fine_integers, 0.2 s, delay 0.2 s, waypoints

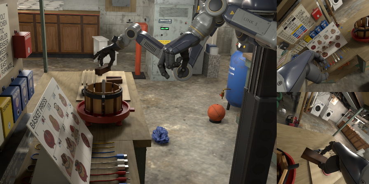R 578 -304 214, 14 -4 -99, 76 -63 13, 61, tips 15 33 124, 22 72 128, 4 145 110, -15 129 112, -32 113 96. L 371 299 351, 0 0 -100, -100 1 0, 28, tips 15 -26 125, 24 -69 125, 6 -68 125, -9 -40 66, -21 -39 60. Base. Camera 592 1217 621, -11 -93 -34, -99 11 4
57787,-30374,21380,27487,12964,1580,6060,1471,3295,12446,2213,7178,12795,415,14532,10979,-1539,12873,11179,-3246,11309,9615,37149,29892,35106,22145,-22263,-68,2775,1496,-2565,12464,2377,-6877,12530,601,-6802,12541,-949,-4017,6586,-2137,-3912,5977,0,0,0

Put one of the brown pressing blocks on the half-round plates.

58570,-26361,23510,26505,15083,1822,4625,1894,5149,11836,2064,5625,12466,417,14531,11008,-1542,12857,11190,-3241,11387,9529,37154,29860,35113,22100,-22289,55,2864,1500,-2471,12467,2380,-6881,12529,598,-6723,12538,-953,-4012,6538,-2119,-3913,5989,29,-39,-4
